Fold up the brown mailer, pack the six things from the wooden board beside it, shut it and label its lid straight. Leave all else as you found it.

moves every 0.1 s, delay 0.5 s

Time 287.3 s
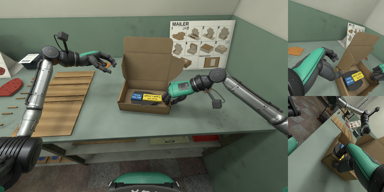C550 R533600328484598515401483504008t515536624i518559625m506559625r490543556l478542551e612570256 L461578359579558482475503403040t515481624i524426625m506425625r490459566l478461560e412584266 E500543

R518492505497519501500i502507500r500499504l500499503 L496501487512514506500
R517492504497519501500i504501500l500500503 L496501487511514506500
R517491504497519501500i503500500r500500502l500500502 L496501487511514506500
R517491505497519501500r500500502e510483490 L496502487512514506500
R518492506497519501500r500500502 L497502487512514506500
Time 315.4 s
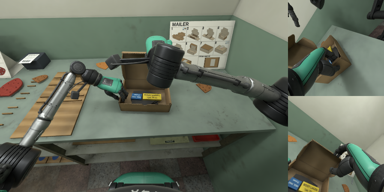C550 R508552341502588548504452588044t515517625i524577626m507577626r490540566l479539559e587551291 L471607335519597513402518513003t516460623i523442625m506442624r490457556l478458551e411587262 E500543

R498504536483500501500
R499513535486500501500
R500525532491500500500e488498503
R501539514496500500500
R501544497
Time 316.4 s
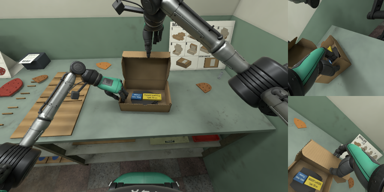C550 R506562365499600501503499600046t515516625i524578625m506576625r490540566l479539559e573548298 L472607336519597513402518513003t516460623i523442625m506442624r490457556l478458551e411587262 E500543

R500501501
R500489502i501502501m500502500
R501477504
R501470509m500501500
R501473513i500503500
R500483510i500501500
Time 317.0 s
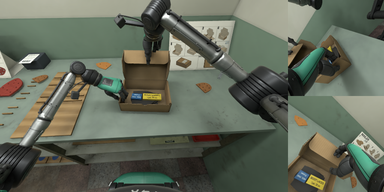C550 R506567363500600501503499600044t515517625i523575625m506576625r490540566l479539559e574550297 L471607336519597513402518513003t516460623i523442625m506442624r490457556l478458551e411587262 E500543

Ri500500499
hold
hold
hold
hold
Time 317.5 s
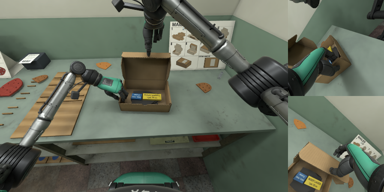C550 R507555366500600500503500600046t515517625i524578626m506577625r490540566l479539559e570543299 L472607335519597513402518513003t516460623i523442625m506442624r490457556l478458551e411587262 E500543

R501501502
hold
hold
hold
R500502507493501500500
R500504512486500500500e485483504
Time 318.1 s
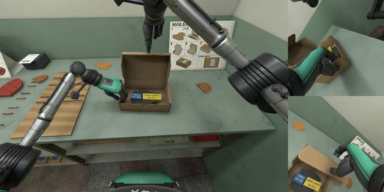C550 R507554366500600500503500600045t515517625i524577625m506577625r490540566l479539559e570543299 L472607335519597513402518513003t516460623i523442625m506442624r490457556l478458551e411587262 E500543

R499507513484500500500e483477505
R500510511486500501500e485483503
R500516506491500501500
R500521501498500500500
R501522493507500500500
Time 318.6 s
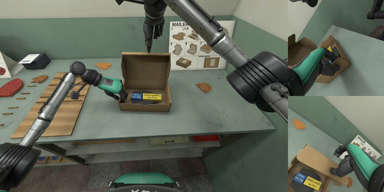C550 R507555368500600491504509600045t515517625i524577625m506577625r490540566l479539559e566540300 L471607335519597513402518513003t516460623i523442625m506442624r490457556l478458551e411587262 E500543

R500519487513500500500
R500515483515500500500
R500512484514500499500
R500509490509500499500
R499505497504500500500t501500499
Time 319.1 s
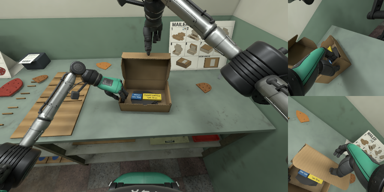C550 R507563369499598481504519598046t515516625i524577625m506577625r490540566l479539559e565540300 L472607335519597513402518513003t516460623i523442625m506442624r490457556l478458551e411587262 E500543

hold
hold
hold
Rt501499501 Lt500475489i497517493m499514493
Lt500491497i499506498m500505498
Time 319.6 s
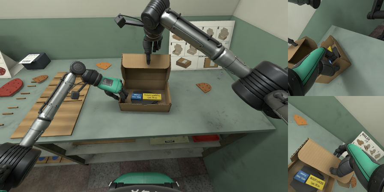C550 R507567364500600500504500600045t514517624i524577625m506577625r490540566l479539559e574547297 L472607335519597513402518513003t516460623i523442625m506442624r490457556l478458551e411587262 E500543

Lt500501500i501500500m501500500
Lt500501500i501499500m501499500
Lt500502500i500498500m500498500
Lt500501500i500498500m500498500
Lt500507500i500494500m500494500r500501501l500501501
Lt500515500i501489500m500489500r501503503l500500503
Lr500502506l500501504
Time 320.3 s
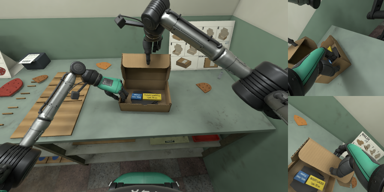C550 R507567364500600500504500600046t515517624i524577625m506577625r490540566l479539559e575547297 L472608335519597512402517513007t515463624i523440625m506441625r490457556l478458551e411587262 E500543

Lt500508500i501496500r500501504l501502506
Lr500500503
Lr500500502l500500502
Lr500500502l500500502
Lr500500502
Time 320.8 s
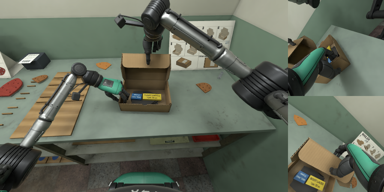C550 R507567364500600500504500600046t515517624i524577625m506577625r490540566l479539559e575547297 L472609335519597512402517513031t515476624i523429625m506430625r490460559l478458554e411587261 E500543

Lr500500502
Lr500500502
Lr500500502l501501501
hold
hold
Rt501500501 L501500500
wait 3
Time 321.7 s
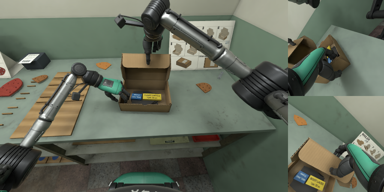C550 R507567364500600500504500600046t515517624i524577625m506577625r490540566l479539559e575547297 L472609335519597512402517513034t515478624i524429625m506429625r490460566l479461560e411587261 E500543

L501477499500497500500
L500455499500495500500
Rt501500499 L497449500500492499500
L493461501499489497500
L486476503499485494500
L481488504500483492500
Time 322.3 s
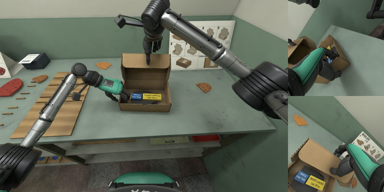C550 R507567364500600500504500600045t515517625i524577625m506577625r490540566l479539559e575547297 L472606335519597512402518512034t515478624i524429625m506429625r490460566l479461560e411587262 E500543

L479495505500482491500
R500501498 L479496505500482491500
R500505488503500500500 L479496505500482491500
R499509477506500500500 L479496505500482492500
R499512470507500500500 L480496505500482492500
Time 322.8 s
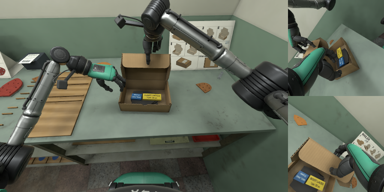C550 R507567364500600500504500600045t515517624i524577625m506577625r490540566l479539559e574547297 L467588336523596516404525490034t515478624i524429625m506429625r490460566l479461560e407585260 E500543

R499515468508500500500m500499500 L480495505500482491500
R499519470508500500500t500499501i499499501e516512490 L479496505500482491500
R499522472507500499500 L480496505501482492500e506510480
R499525475507500499500t500501500m500499500 L482497506502482492500e509511481
R499528479507499500500t500507499i500497499m500497499r500501500l500500499 L484498508503482492500e511512482
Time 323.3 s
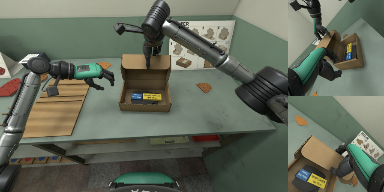C550 R506570356500600507504493600046t516517624i524578625m506578625r490540566l479539559e579551294 L456586339531592525417539461034t515478624i524429625m506429625r490460566l479461560e404589248 E500543

R500529483506499500500t500510498r500501498l500500497 L488501510506483493500e515512481
R500528486505500500500t500510499r500500497 L492503511510484495500
R500525488506500500500i500498500r500500497l500500497 L494504512512484496500
R500523489505500500500t500506499r500500497 L494504511512484496500
R500520492505500500500t500504499i500499500l500501498 L494504511512484495500
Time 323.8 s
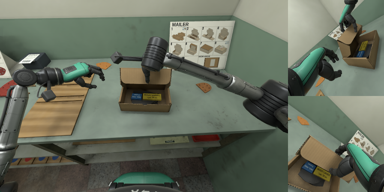C550 R506579344501598522504478597047t515515625i523578626m506577625r490540564l479539559e586557290 L447584343535586538440552438034t515478624i524429625m506429625r490460566l479461560e407594238 E500543

R500519494504500500500t500502500m500499501r499501499 L494504511512484495500
R500518495504500500500t500502500i500501500r499501501 L494505512512484495500
R500517496503500500500t500502500i500502501m500500501r500500502l501500501 L494505512511484495500e527508489
R500511499502500500500t500503500r500500502 L495505512511484495500e518505491
Rr500500502l500499502 L495505512512484495500e514503492
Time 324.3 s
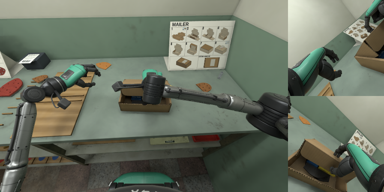C550 R506590338501594533504467594043t515518624i523576625m506577624r490541560l479540555e588563286 L442585349528573562464568436034t515478624i524429625m506429625r490460566l479461560e419601228 E500543

Rt500506500i500498500m500498500 L495504512512484495500e517503496
R501502501t501508499m500496499r500500499l500500499 L495504511511485496500
R501502501t501509499i500497499 L497503507507491497500
Rr500501497l501501498 L499501503503496499500
Rt500507499
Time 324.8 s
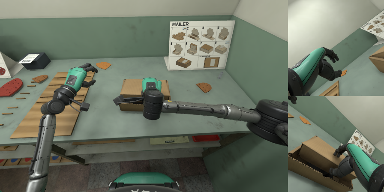C550 R505596336502592538503462592048t515515625i524578626m507578625r490541562l479540556e589566284 L439587355513556582488583445034t515478624i524429625m506429625r490460566l479461560e430604223 E500543

Rt500508499l500501499
R501500500498500500500
R504497495492500500500r500500499l500500499
R508495488486500500500m499495500e506493501
R511500481e510496496
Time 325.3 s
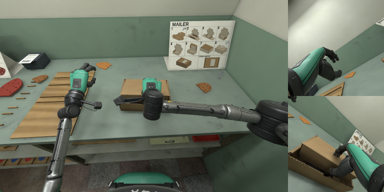C550 R505596336501593538503462592047t515516625i524576625m507578625r490542559l479540554e589566283 L437587358503547588499588453034t515478624i524429625m506429625r490460566l479461560e437605223 E500543

R511508478497500500500t500502500m500497500e512502491
R507516483504500500500t500495500i500502500m500501500r500500505l500499504e509507490
R502521492508500500500e505509491
R500522498507500500500r500499504e501509493
R500520500r500500502l500500502e500507495
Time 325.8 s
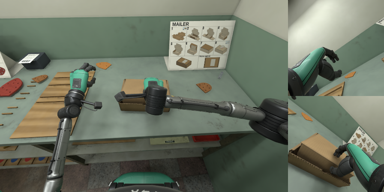C550 R508595331501596526503474596038t515522624i524575625m506576625r490542558l478541553e592565283 L437587358503547588499588453034t515478624i524429625m506429625r490460566l479461560e437605223 E500543

R500513501m500500501r500500502
R500511500t500499501i500500501r500500502
Rl501500501
Rr500499501
Ri500498500m501498502
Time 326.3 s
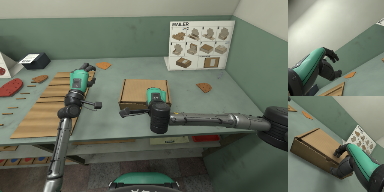C550 R510603327501593536503464593044t515517624i524577625m506577624r490541564l478540557e594568279 L437587358503547588499588453034t515478624i524429625m506429625r490460566l479461560e437605223 E500543

R500512502l500499501
R500514502
Rm501498503
hold
hold
Rt500505499i500494500m500495501
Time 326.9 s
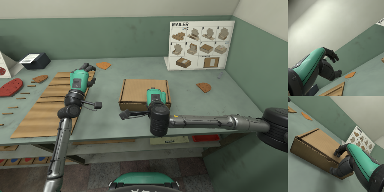C550 R510603327501593537504463593046t515516625i523578625m506578624r490540566l479540559e594569279 L437587358503547588498588453034t515478624i524429625m506429625r490460566l479461560e437605223 E500543

Rt500505500i500490500m500490501
Rt500505500i500495500m500490501
Rt500504500i500494500
Rt500504500i500493500m500496501
Rt500504500m500496501
Rt500499500 L500501502
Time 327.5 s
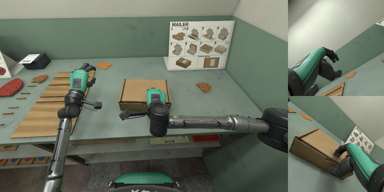C550 R510603328501592538504462592043t515519624i524577626m506577624r490540566l478539560e594569280 L437587358503547588498588453034t515478624i524429625m506429625r490460566l479461560e437605223 E500543

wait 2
Rm500495500
hold
Rt500504500i500493499m500498500
Rt501513498i500489498m500494499r500500498l501501498
Rt502520495i499485497m500490498r500500497l501500497
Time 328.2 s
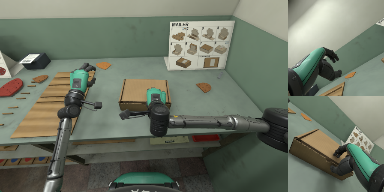C550 R510603328501592539504461592038t515522625i524575626m506576625r490540566l478539560e594569279 L437587358503547588498588453034t515478624i524429625m506429625r490460566l479461560e437605223 E500543

Rt502521493i499483496m500488497r500500497l501500497
R500511500t502520493i499482496r500500497l501500497
R500504499t501513496i499484497m500489498r500500497
R500501500t500505499i499488498m500495500r500500497l500500498
Rt500500501i499491499m500500501l500501498
R500502501t499497501i500494499m500503501r499501499
Rt499500500i500493499m500501501l500501500
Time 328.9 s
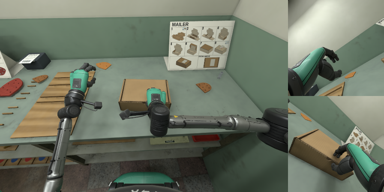C550 R510603328501592538504462592024t516534622i524573625m506572624r490540562l479539556e594569279 L437587358503547588498588453034t515478624i524429625m506429625r490460566l479461560e437605223 E500543

Rt500501500i500493499l500500501
Rt500501500i499494499r500501501
Rt500495501i500499500m500503501r500500502l501499502
Rt499488501i500505500m500506501r500499504l500499504
Rt499487501i500506500m500507501r500499505l500499504
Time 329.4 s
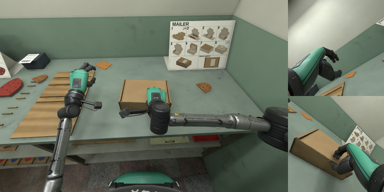C550 R510602327501594535504465593022t516532623i524569625m506569624r490541560l479540554e594568279 L437587358503547588499588453034t515478624i524429625m506429625r490460566l479461560e437605223 E500543

Ri500507500l500500503
Rt500496500i500506500m500504500
Ri500502500m500504501
Ri500499500
R501490500
R501468498e500489507
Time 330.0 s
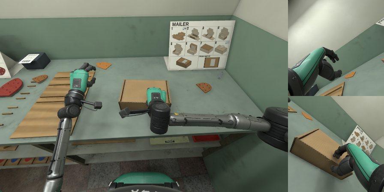C550 R510602327501594535503465594037t515521624i524573625m506574625r490540565l478539558e594568279 L437587358503547588499588453034t515478624i524429625m506429625r490460566l479461560e437605223 E500543

R509458500499497500500m500500501e512480503
R523467504497490499500m500498500
R536481509495485498500
R542489511494482497500
R543491512494482498500
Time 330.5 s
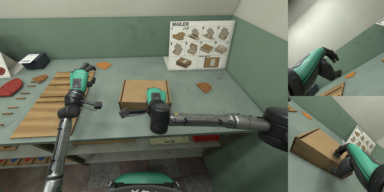C550 R510600327501594534503466594042t515519624i524575625m506577625r490540566l478539559e594567280 L437587358503547588499588453034t515478624i524429625m506429625r490460566l479461560e437605223 E500543

R543492513494481498500
R543493513493481498500
R544493514494482498500
R544493514494482498500
R545493515494482498500
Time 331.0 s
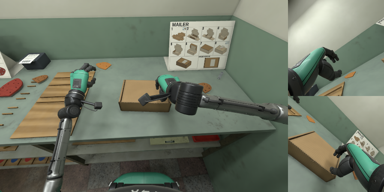C550 R524587330498596527482473594042t515519624i524575625m506575626r490540566l478539559e614552267 L437588358503547588498588453034t515478624i524429625m506429625r490460566l479461560e437605223 E500543

R544492515494482498500
R544493514494482498500
R533494510495485499500
R516497505
hold
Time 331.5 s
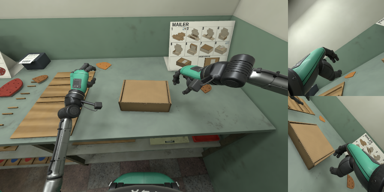C550 R546584336495599515451484586042t515519624i524575625m506575626r490540566l478539559e625540251 L437588358503547588498588453034t515478624i524429625m506429625r490460566l479461560e437605223 E500543

R500500499
hold
hold
hold
R499500500
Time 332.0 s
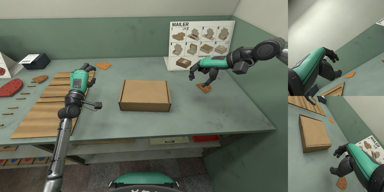C550 R562581341494600507432491573042t515519624i524575625m506575626r490540566l478539559e626539249 L437588358503547588498588453034t515478624i524429625m506429625r490460566l479461560e437605223 E500543

R499499499
R499499498
hold
hold
hold
E508498
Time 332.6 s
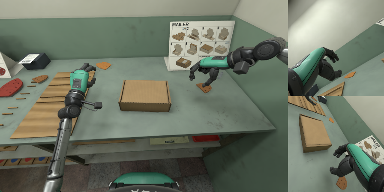C550 R562581340494600507433491573042t515519624i524575625m506575626r490540566l478539559e626539249 L437588358503547588499588453034t515478624i524429625m506429625r490460566l479461560e437605223 E500543

E532493
E565487
E598481
E619478
E622477
E606480
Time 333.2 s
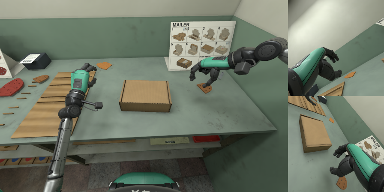C549 R565581338494600507435491575042t515519624i524575625m506575626r490540566l478539559e627539245 L441588360506547588497588453034t515478624i524429625m506429625r490460566l479461560e437605225 E502543

E573486
hold
hold
hold
hold
